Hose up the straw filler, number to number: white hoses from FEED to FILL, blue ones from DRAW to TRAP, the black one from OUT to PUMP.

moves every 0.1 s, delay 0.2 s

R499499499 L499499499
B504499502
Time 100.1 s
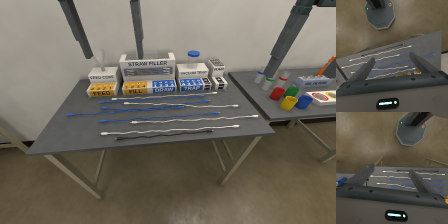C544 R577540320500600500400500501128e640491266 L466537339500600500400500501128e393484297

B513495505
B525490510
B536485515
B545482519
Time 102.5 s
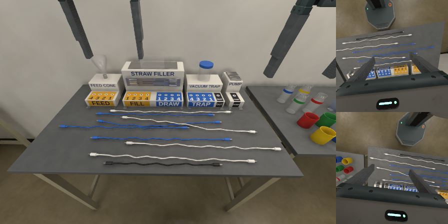C544 R577540320500600500400500501128e640491266 L466537339500600500400500501128e393484297

R505530529502506498500 L480531522501494501500
R506539539504511496488e494507522 L475540530503489502488e489518510
R507545545506518494500e490504524 L470547535504482504500e491517510
R509546546508523492487e488505528 L469549536506477505487e494514509
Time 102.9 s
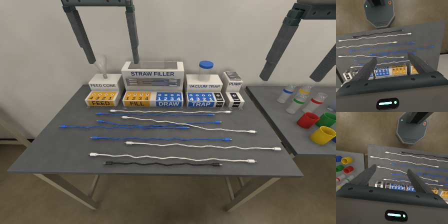C544 R579548329502600501400502507103e640493271 L461545346499600501400499495103e390489299

R510546545509527491500e487507531 L469549534506473506500e497513510
R510546544510528491488e487514537 L470548533507471507488
R509546544510529491500e484514539 L471547533507470507500
R509545543510529491487e481517542 L472547534508470507487
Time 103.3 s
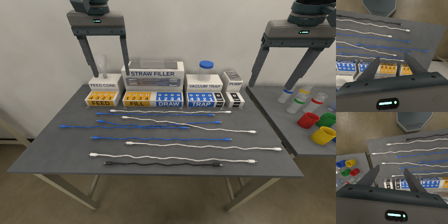C544 R582564344513599508407509535078e636495281 L451562358492600505406494467078e389493302

R509545543510529490500e478517543 L471548534508470507500
R509546543510529490487e478525546 L471548533508471507487
R508546543510530490500e474526547 L471549532507471507500e509526525
R508547542510530490488e470527547 L472548532507471506488e508533527
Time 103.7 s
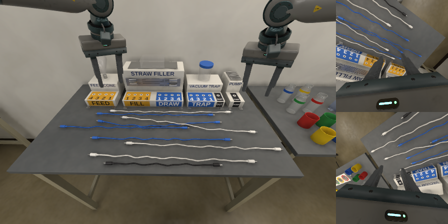C544 R585579359527596511425513565052e629501294 L441578369481598508424490436052e391497307

R508546542511529490500e470533547 L472549532507470506500e509537528
R508547541510529490487e468536546 L472549531508470507487e508542529
R508547540510529490500 L473549530508470507500e512542529
R508548539510529490495 L474550530508471507495e515543528
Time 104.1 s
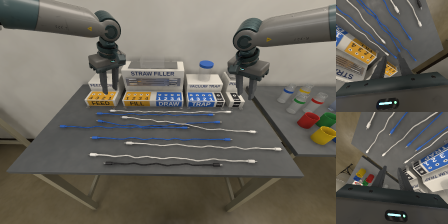C544 R588595373541591509453512587027e620511309 L432594380471595507450491414027e394508315

R508550539510529490500 L474551531508471507500e516549528
R507551539510527491500e459553539 L474553530507473506500e517551527
R507553537509523492500e462558535 L476555528506477505500
R506552533507517494500 L479554525505483504500
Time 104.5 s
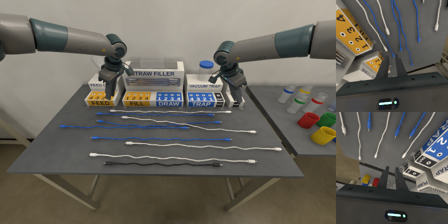C544 R590612386553585503485506599022e606523323 L423612390462592503483496402022e398523324

R505546524505510496500 L484546518503489503500
R503536515503505498500 L490536512
R502521507 L495521505
R501509502 L498510501
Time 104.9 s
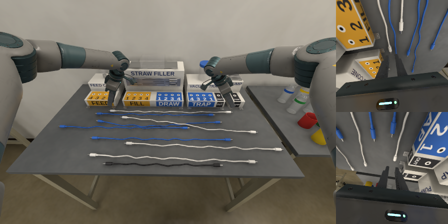C544 R592628395558582498501501600022e597539330 L417628397458591499499499400022e403536329

hold
L500500499501500500500
hold
hold
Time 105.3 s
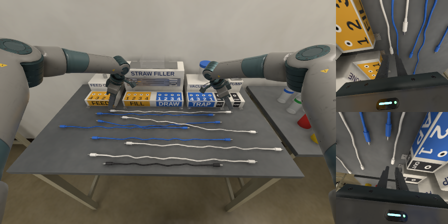C544 R592630396558582499502500600022e596541331 L417631398458591500499500400022e403538330

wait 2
L500498498
R500498498 L501497498
hold
R500498498
L500498498
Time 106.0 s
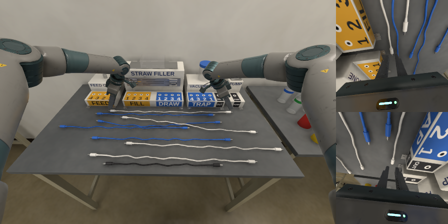C544 R592630396558582499501500600022e596541331 L417631398458591500499500400022e403537330

hold
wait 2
R503508499 L499509499
R505518499 L498518499
R505525499 L498525499e502524504
